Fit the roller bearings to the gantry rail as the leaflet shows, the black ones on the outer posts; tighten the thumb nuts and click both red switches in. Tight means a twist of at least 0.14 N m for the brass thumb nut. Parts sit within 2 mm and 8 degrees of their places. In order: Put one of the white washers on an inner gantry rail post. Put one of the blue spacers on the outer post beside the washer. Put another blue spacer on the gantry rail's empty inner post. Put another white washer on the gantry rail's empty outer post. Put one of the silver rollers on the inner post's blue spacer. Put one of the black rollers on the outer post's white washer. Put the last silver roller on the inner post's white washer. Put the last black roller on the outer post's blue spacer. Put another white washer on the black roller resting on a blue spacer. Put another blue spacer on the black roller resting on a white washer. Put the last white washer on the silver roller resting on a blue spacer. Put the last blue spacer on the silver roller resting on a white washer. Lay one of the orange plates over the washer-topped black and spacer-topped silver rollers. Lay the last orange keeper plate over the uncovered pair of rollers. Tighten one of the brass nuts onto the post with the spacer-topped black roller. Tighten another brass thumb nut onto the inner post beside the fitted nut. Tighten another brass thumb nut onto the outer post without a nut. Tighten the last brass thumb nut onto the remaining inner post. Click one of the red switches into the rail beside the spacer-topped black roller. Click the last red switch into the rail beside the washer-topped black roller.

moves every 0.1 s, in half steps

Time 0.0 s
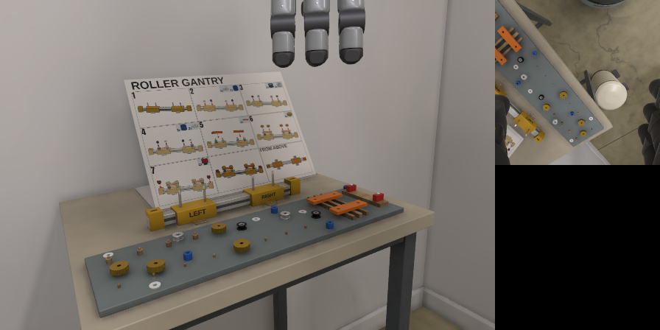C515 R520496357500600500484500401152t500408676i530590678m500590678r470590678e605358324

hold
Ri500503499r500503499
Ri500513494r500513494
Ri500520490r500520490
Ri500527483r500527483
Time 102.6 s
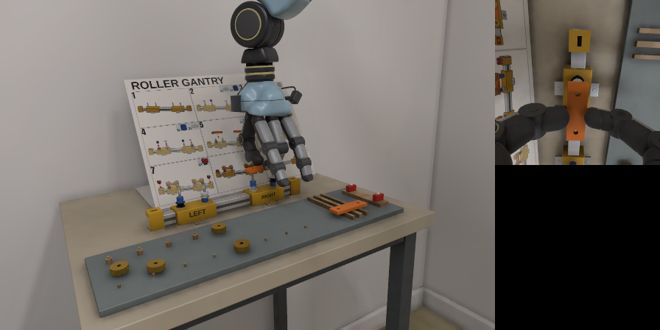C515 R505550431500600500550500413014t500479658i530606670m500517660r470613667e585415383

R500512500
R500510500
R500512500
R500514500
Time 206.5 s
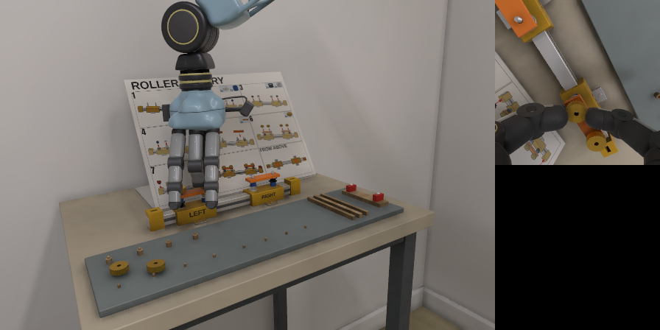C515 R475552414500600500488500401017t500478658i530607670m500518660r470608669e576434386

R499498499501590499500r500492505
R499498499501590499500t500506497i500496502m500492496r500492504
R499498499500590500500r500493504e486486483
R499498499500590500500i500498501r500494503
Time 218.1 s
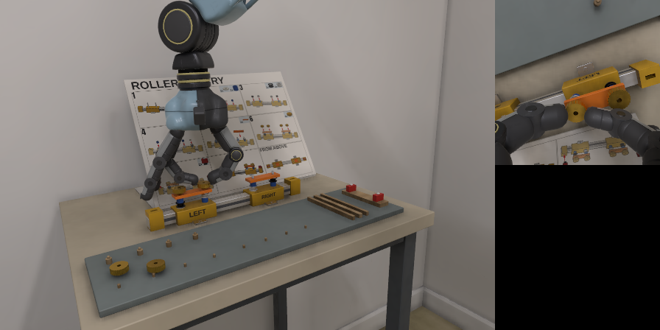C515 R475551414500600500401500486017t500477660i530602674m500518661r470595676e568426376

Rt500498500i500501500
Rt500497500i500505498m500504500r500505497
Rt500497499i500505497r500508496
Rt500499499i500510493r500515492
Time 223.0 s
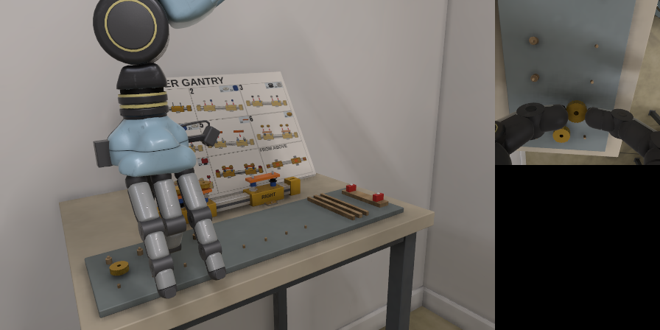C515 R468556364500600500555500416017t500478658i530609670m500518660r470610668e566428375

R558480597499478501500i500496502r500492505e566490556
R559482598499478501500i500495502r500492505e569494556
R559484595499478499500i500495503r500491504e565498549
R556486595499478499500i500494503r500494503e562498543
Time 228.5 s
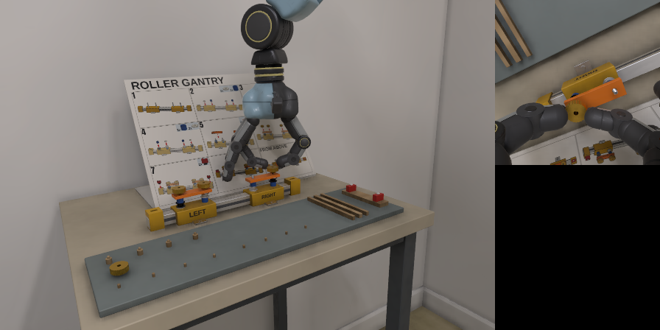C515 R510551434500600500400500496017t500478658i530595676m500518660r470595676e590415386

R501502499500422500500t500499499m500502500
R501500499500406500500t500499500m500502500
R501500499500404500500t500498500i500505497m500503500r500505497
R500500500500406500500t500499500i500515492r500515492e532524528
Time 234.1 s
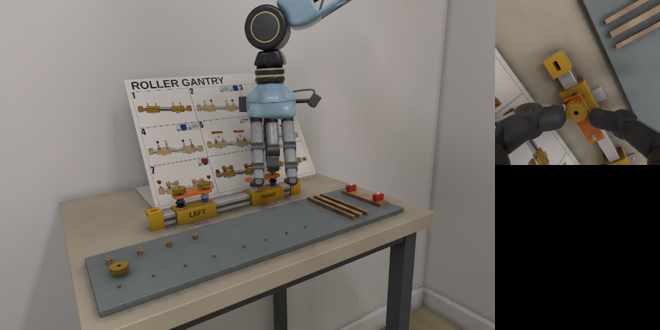C515 R510551434500600500506500400022t500476658i530620662m500522660r470621660e610435404

R500498500500414500500i500505496r500504497
R501500501500414500500
R500500500501414501500e525546521
R500502497499412501500i500502498e544588533
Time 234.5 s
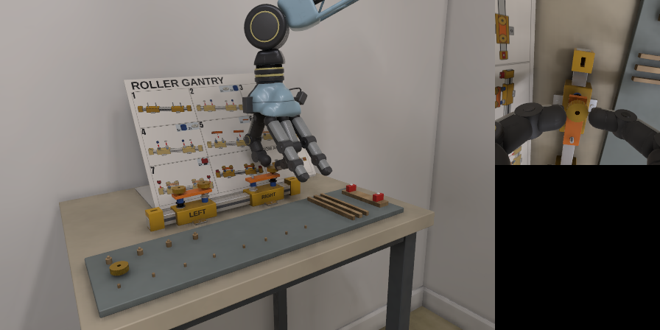C515 R510551434500600500565500424022t500476658i530623659m500522660r470624658e613441407

R501504501499412501500e546616534
R500502503500434500500e530590521
R500500500501470501500
hold
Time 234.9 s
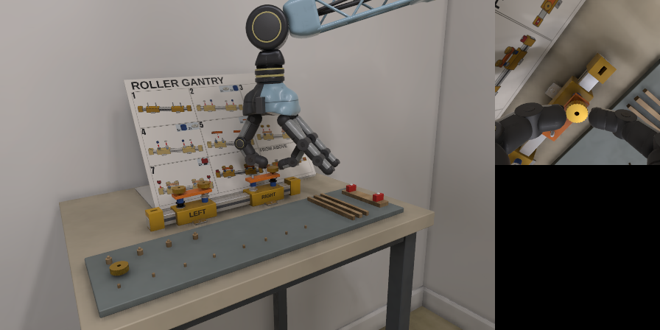C515 R510551435500600500592500461022t500476658i530623659m500522660r470624658e620458412

hold
Ri500502498
R499500499500504500500t500504500m500496500
R499500499500506500500t500505500m500495500
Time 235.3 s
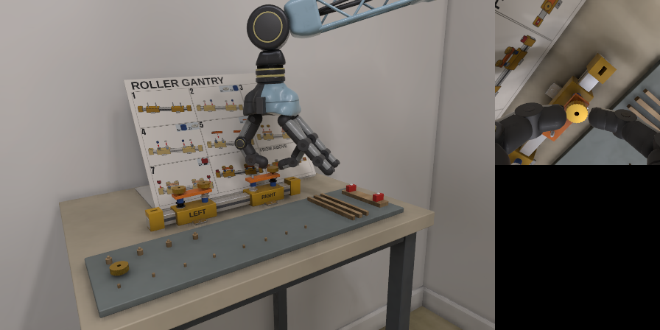C515 R510551435500600500592500460021t500477658i530622659m500521660r470624658e620458412

R500500500500514500500m500495500
R500500500499526499500t500499500m500499500e497504500
R501500499499550499500t500501499i500502498m500496498
R500502497501572499500t500503497i500498501m500494496r500497502e499492499
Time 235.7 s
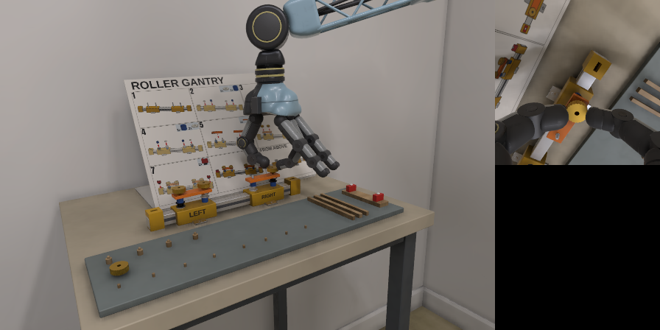C515 R510551435500600499581499442017t500478658i530622659m500519660r470624658e620457412

R499500499501582499500t500502498i500495504m500495498r500494505
R499500499500584500500t500504498i500495504m500494497r500494505e496490498
R497500497500584500500i500497502m500493497r500496503
R497500497500584500500t500505498i500498502m500492497r500497502e494488497
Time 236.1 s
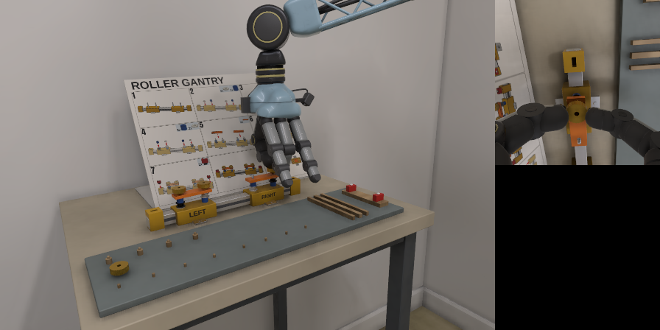C515 R510551435500600500533500405017t500478658i530612667m500518660r470614666e619454412

R497500497500584500500i500498501r500497502
R497500497499584499500i500499501r500498501e496486496
R497500497499584499500i500497502m500492496e492490497
R497500497500582500500i500495503r500501499
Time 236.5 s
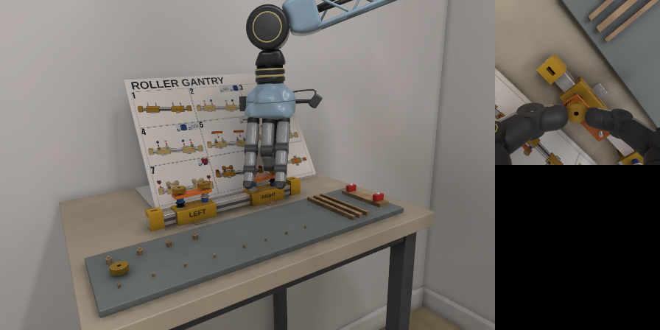C515 R510551434500600500471500404017t500478658i530610669m500518660r470605672e618451411

R497500497500582500500i500497502e494488497
R497500497500584500500i500497502
R497500497499584499500e490488495
R497500497500584500500
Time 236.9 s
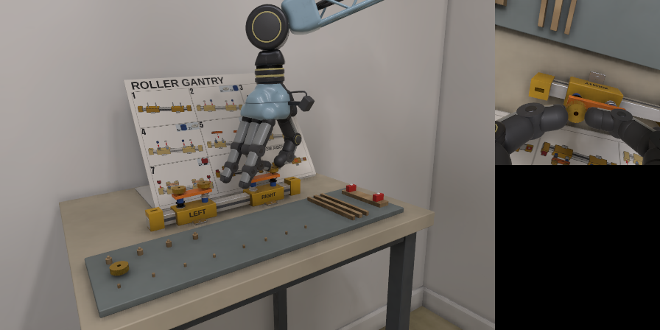C515 R510551434500600500421500438017t500478658i530605672m500518660r470603673e617448410

R497500497500584500500e492482494
R497500497500584500500i500501499r500505497
R497500497500572500500e493488496
R499500499500542500500i500500499
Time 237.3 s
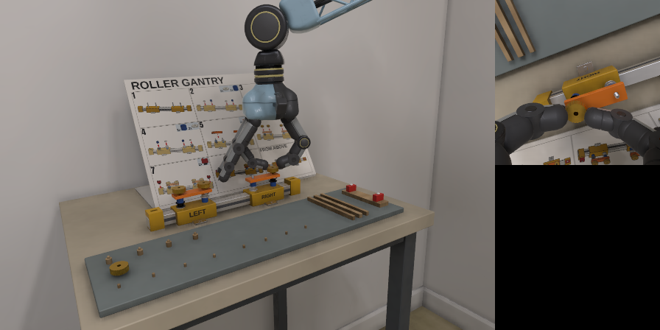C515 R510551434500600501400500493017t500478658i530605672m500518660r470606672e615444409

Ri500497501
Ri500495503
Ri500493503
Rt500504498i500497502m500495498
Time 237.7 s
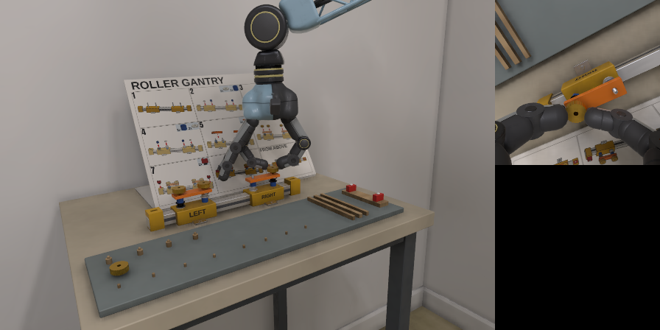C515 R510551434500600500400500499017t500478658i530600674m500518660r470608671e615444408

R499500496500492500500t500501500i500502499m500499500
R499500496500478500500t500499500i500505497m500501500
R500500497499450501500i500503498
R500500500499424501500t500499500m500502500e510520507
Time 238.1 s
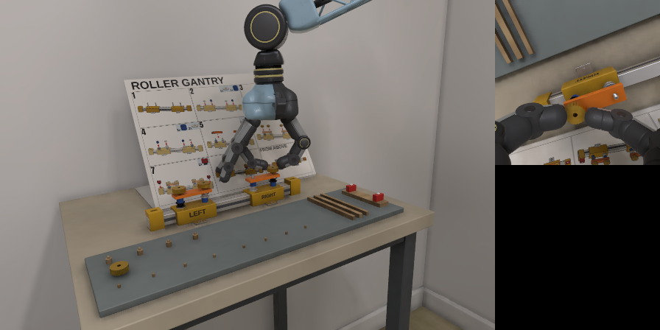C515 R510551434500600500402500482018t500476659i530602673m500518660r470608671e615445409

R501500501500414500500t500499500m500502500
R501502501500414500500t500498500m500502500e508522506
R500500500500414500500i500502499m500502500r500501499
R501500501500416500500e510518505
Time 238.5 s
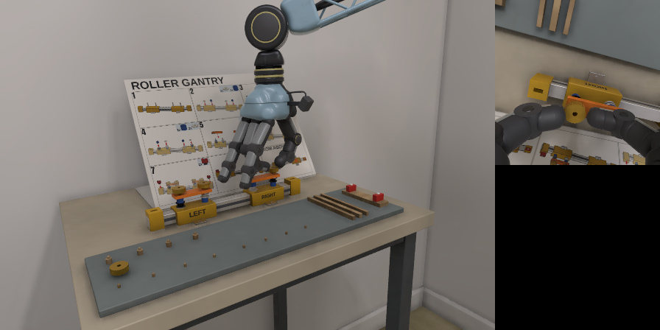C515 R510551434500600500432500427022t500475659i530603672m500520660r470607671e617449410

R500498500501416501500t500501500i500510494r500507495
R503500500500418500500i500515490m500501500r500514489e507516504
R501500501500418500500i500515489
R501500501500418500500i500511491r500508494e507520504
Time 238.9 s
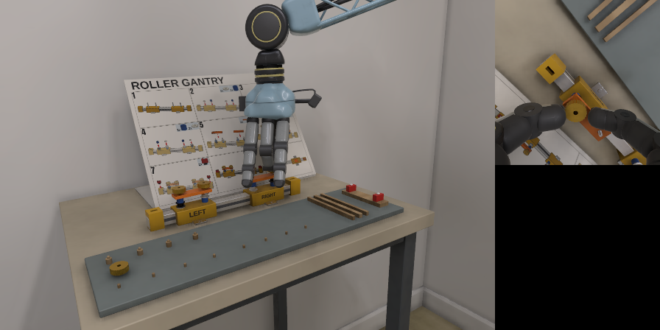C515 R510551434500600500486500401022t500476658i530617663m500521660r470613667e618452411

R500500500500418500500i500507494r500506495
R501500499499418501500r500505496
R500500500500418503500r500505496e504514504
R501500501501418501500i500501499
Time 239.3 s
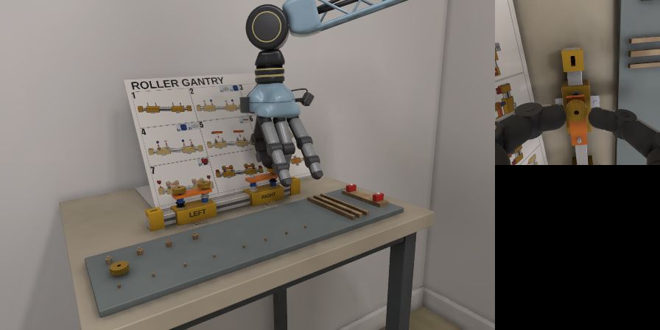C515 R510551434500600499545500411022t500476658i530624658m500522660r470617664e619455412

R501500501500418500500r500505496e507528504
R500500500500418500500r500505495e507530504
R500502500500422500500
R500500500500448500500r500505496e501512501
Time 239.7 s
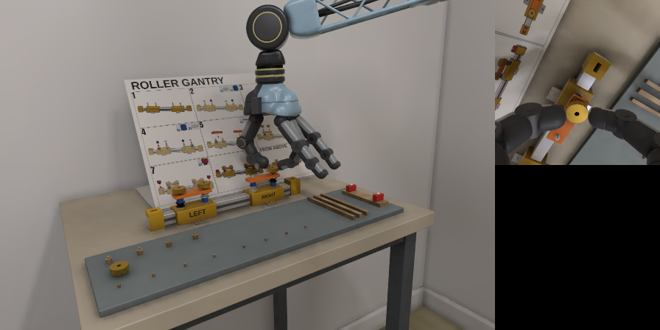C515 R510551435500600500588500452022t500476658i530624657m500522660r470620661e620459412

R499500499500480500500
hold
hold
hold
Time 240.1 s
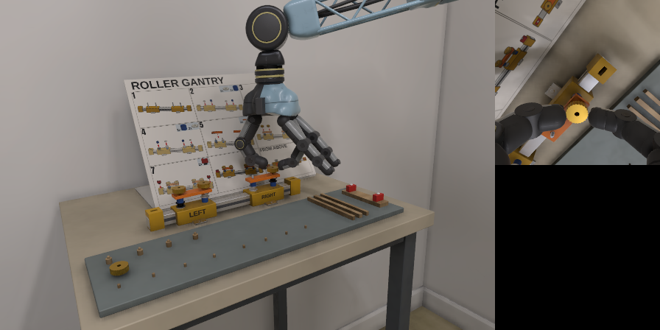C515 R510551435500600500592500460022t500476658i530624657m500522660r470623658e620461412

Rr500502498
Rt500504500m500497500r500501499
R500500500500502500500t500505500m500495500
R500500500500508500500t500505500m500495500
R500500500500518500500t500499500m500498500
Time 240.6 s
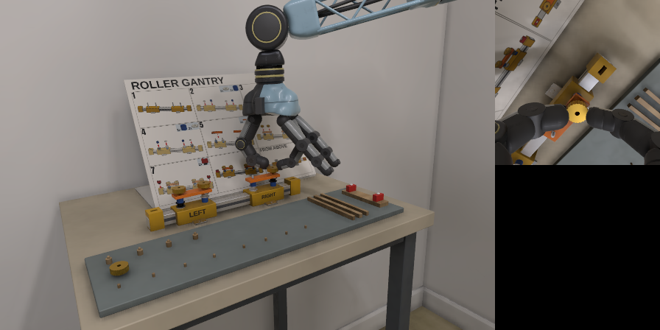C515 R510551435500600500591500458017t500479659i530624657m500519661r470623659e620461412

R501500499500536500500t500501498i500499501m500496498r500501499
R501500499500560500500t500502498i500495505m500494497r500498501e500494500
R500500500500578500500t500503498i500493506m500495497r500496503
R499500499501584499500t500504498i500492506m500494497r500496503e497488497
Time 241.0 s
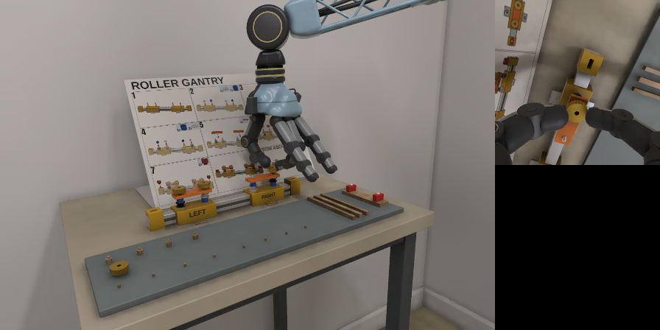C515 R510551435500600500567500426017t500478658i530621661m500519660r470617663e620459412

R499500499501584499500t500505498i500492506m500493497r500497502
R499500499500584500500i500492506m500492496r500498502e496490498
R499500499500582500500t500505497i500492505m500491496r500498501
R499500499499582499500i500492505r500499501e496496498
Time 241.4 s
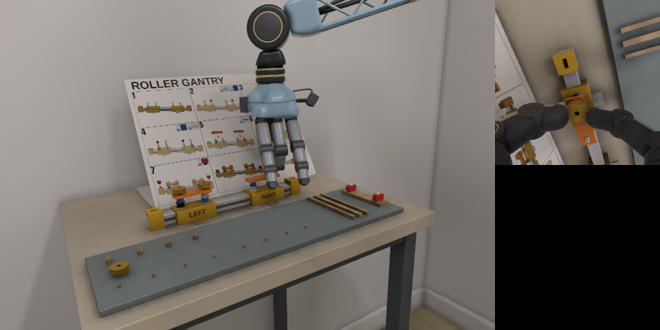C515 R510551435500600500512500401017t500478658i530610668m500519660r470611668e620456412

R497500497499584499500i500492505r500497502
R497500497500584500500i500492505r500495503e497488497
R497500497500584500500i500492504r500497502
R499500499500584500500i500495502m500492496r500497502e494486497
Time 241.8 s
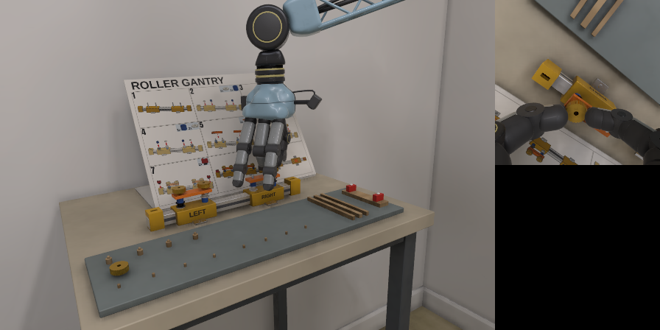C515 R510551434500600500452500412017t500478658i530600674m500518660r470606671e619453411

R499500499500584500500e496492498
R499500499500584500500i500497501
R497500500500584500500e490484495
R497500500499582499500
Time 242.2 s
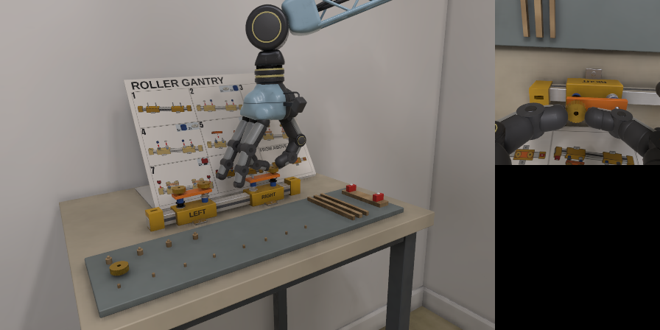C515 R510551434500600500410500457017t500478658i530596675m500518660r470605672e617450410

R499500499500582500500e492488497
R499500499500562500500
R499500499500530500500
hold
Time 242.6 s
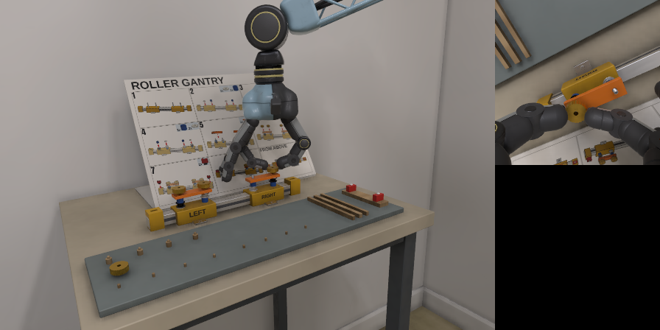C515 R510551435500600500400500499017t500477658i530595676m500518660r470605672e616448410

hold
R499500499500492500500t500504498m500495497
R499500499500482500500t500501499m500498499
R500500497500456500500t500499500m500501500e508512503
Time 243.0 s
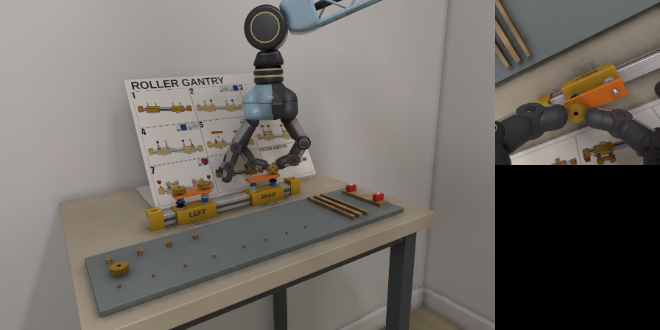C515 R510551434500600500400500494017t500477658i530595676m500518660r470605672e616448410

R501500499499428501500
R500500500499416501500t500499500m500502500e507516504
R501500501501416501500t500498500m500502500e508518506
R501500499501416501500t500498500i500504498m500503500r500502498
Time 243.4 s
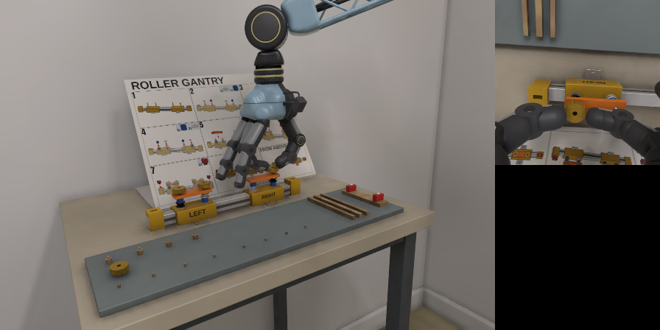C515 R510551434500600500419500442020t500476658i530595676m500519660r470605672e618452411

R503500500500416500500i500511494m500503500r500507495e506512503
R501500501500418500500t500501500i500516491r500512492
R500500500500418500500t500501500i500516490r500514490e506516503
R501498501500418500500i500514491r500511491
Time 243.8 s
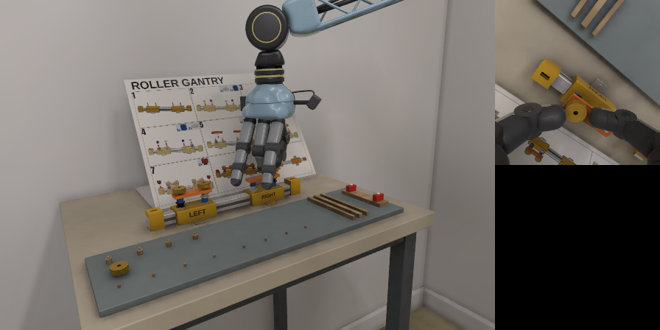C515 R510551434500600500467500406023t500476658i530611667m500522660r470616664e619454411

R501500501500418500500i500511492r500507494e506518503
R500500500501418501500i500509493r500505496
R500502500500418500500e507514502
R501500501500418500500
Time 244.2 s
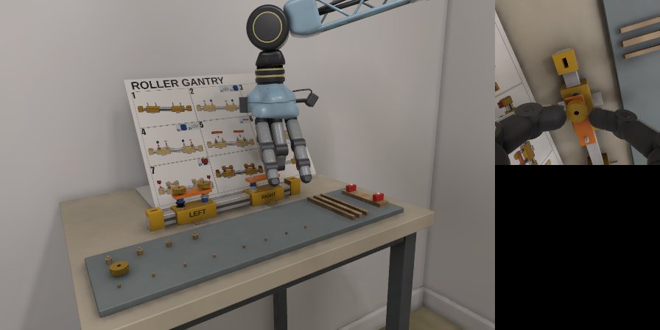C515 R510551435500600500527500404023t500476658i530623658m500522660r470623659e620457412

R500500500500418500500i500502499e504512502
R500498500500418500500r500501499
R500500500499418501500e504512502
R500500500499418501500
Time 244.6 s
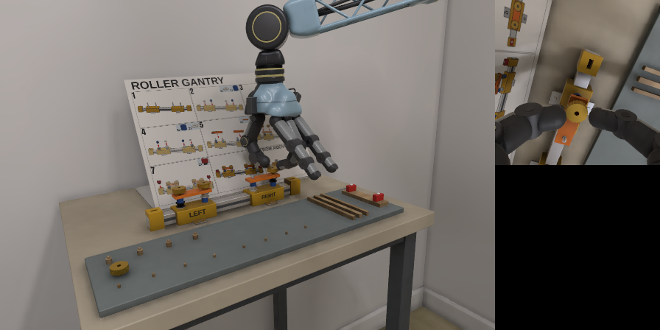C515 R510551435500600500577500437023t500476658i530623658m500522660r470624657e620459412

R500502500500438500500i500502498e506508500
R500500500501472501500
hold
hold
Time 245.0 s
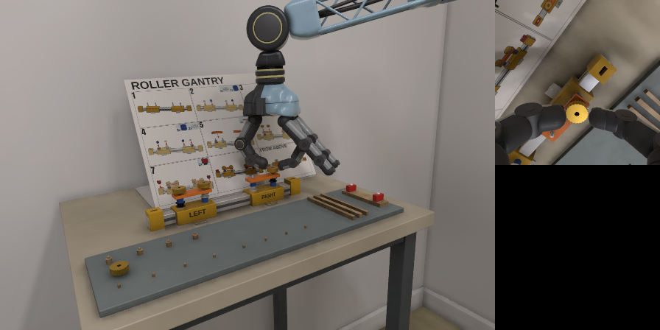C515 R510551435500600500592500461023t500476658i530623659m500522660r470625657e621460413

R500498500i500502498
R500498500500502500500t500504500m500496500
R500500500500506500500t500505500m500495500
R500500500500514500500t500505500m500495500
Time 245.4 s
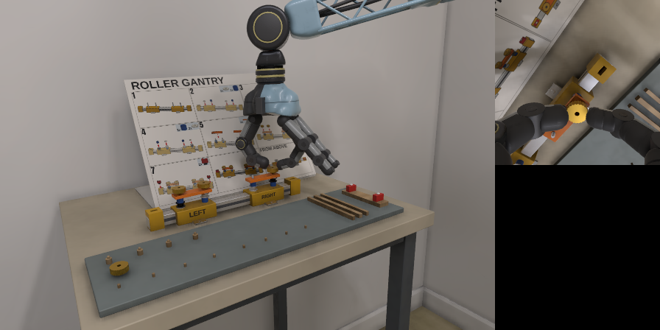C515 R510551435500600500590500457017t500479658i530622659m500519660r470625657e621460413

R500500500500526500500t500499500m500498500
R501500499500550497500t500500498i500502498m500497498r500499501e496496498
R500500497500572497500t500502498i500499501m500494497r500495504
R497500497500582500500t500503498i500496503r500493506e497496500
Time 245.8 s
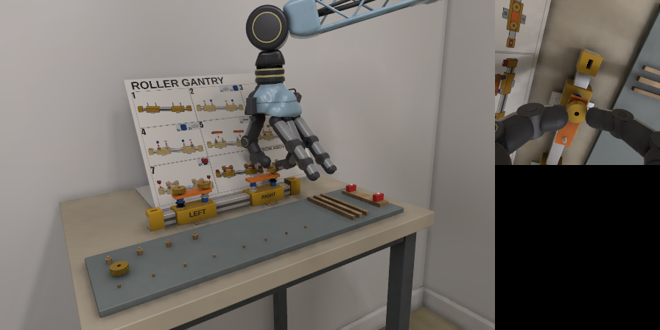C515 R510551435500600500566500425017t500478658i530621661m500519660r470622660e620459412

R499500499500584500500t500504498i500494505m500493497r500492506
R499500499500584500500t500505498i500493505r500492506e496490498
R499500499501584499500i500492506m500492496r500492506
R499500499500584500500i500493505r500492505e496490498
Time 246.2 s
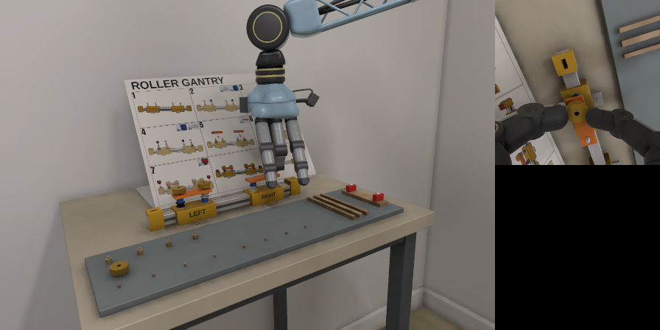C515 R510551435500600500510500400017t500478658i530612667m500519660r470612667e620456412

R497500497500584500500i500492505r500492505
R497500497500584500500r500492505e496494498
R497500497499582499500i500495503r500492505
R499500499499582499500i500494503r500492505e494490497
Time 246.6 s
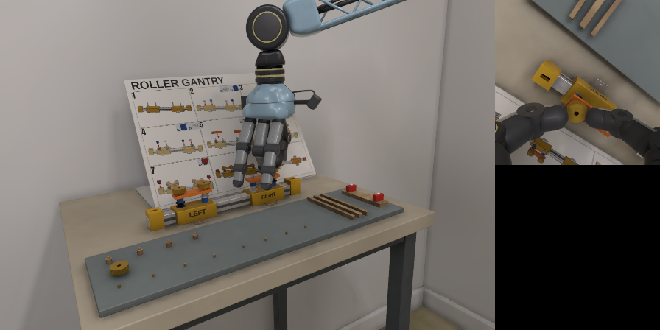C515 R510551434500600500451500413017t500478658i530605672m500518660r470602673e619454411

R497500500500584500500
R497500500500584500500e494488497
R497500500500584500500i500495502r500499500
R497500500500584500500e494490497
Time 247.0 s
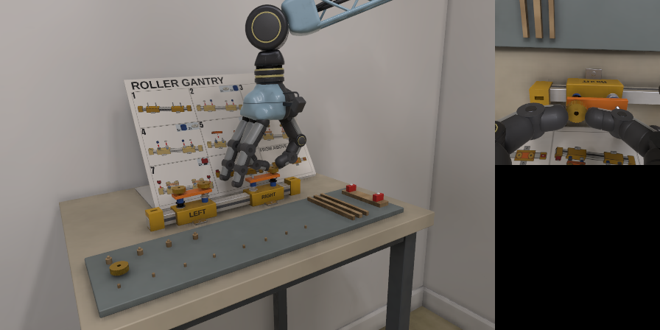C515 R510551434500600500409500458017t500478658i530598675m500518660r470598676e617451411

R497500500500584500500i500495502
R497502500500572500500r500498501
R499502499500542500500e496494498
R499500499
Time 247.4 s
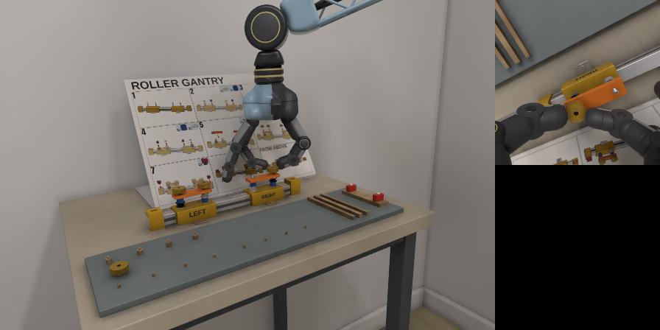C515 R510551435500600500400500499017t500478658i530595676m500518660r470596676e616448410

hold
hold
R499500499500494500500t500504498m500495498
R499500499500484500500t500501500m500499500
R499500499500456500500t500499500m500501500e506512503
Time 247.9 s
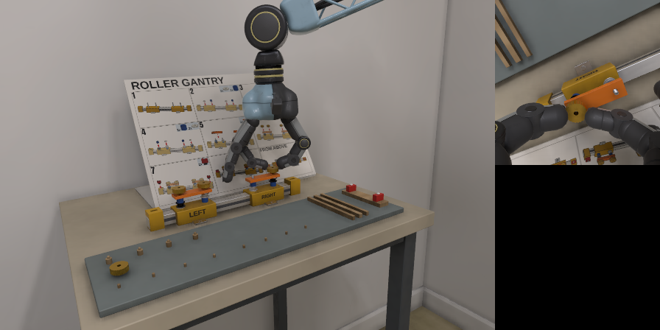C515 R510551434500600500400500494017t500478658i530595676m500518660r470596676e616448410

R500502497499428501500
R500502500499414501500t500499500m500502500e507518504
R501500501501414501500t500499500m500502500
R501500501501414501500t500498500m500502500e507516504
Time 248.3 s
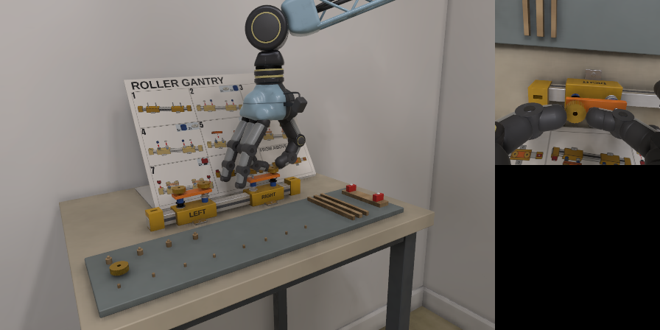C515 R510551434500600500419500441020t500476659i530595676m500519660r470596676e618451411

R503498500500416500500
R501500501500418500500t500499500i500511494m500502500r500511494e504520504
R500500500500418500500t500501500i500517491m500501500r500517490
R501502499500418500500i500517490r500520487e506516503
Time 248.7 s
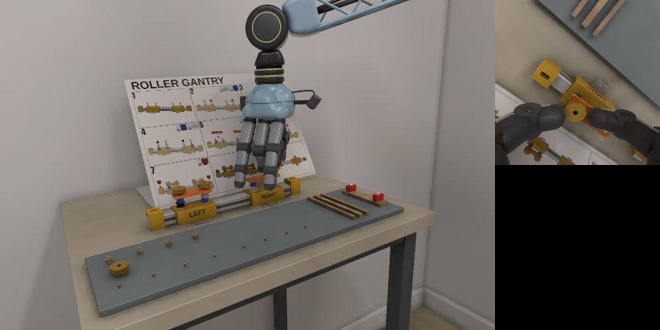C515 R510551434500600500461500408023t500475658i530600673m500521660r470601673e619455411

R501500501501418501500i500515490r500516489
R501500501500418500500i500513490r500512491e507512502
R500498500500416500500i500510492r500507494
R500500500500416500500i500506495r500504496e504512502
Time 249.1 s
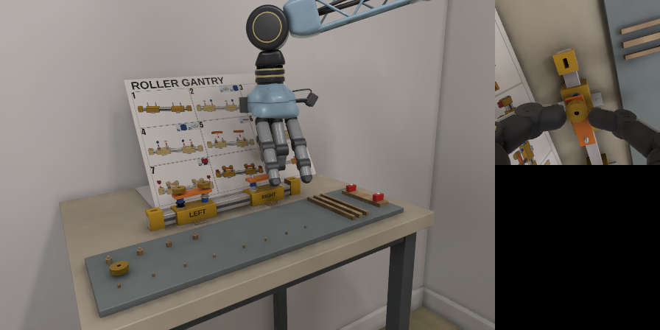C515 R510551435500600500529500404022t500476658i530621660m500521660r470622659e620457412

R500500500501418501500
R501500501499418501500i500502499e503516503
R500500500500418500500
R500502500500420500500r500501500e499514501
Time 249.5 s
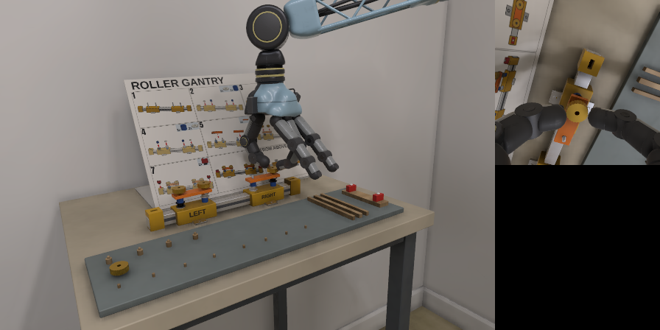C515 R510551435500600500578500438022t500476658i530625657m500521660r470624657e620459412

R500500500500442500500
hold
R500498500501496501500
hold
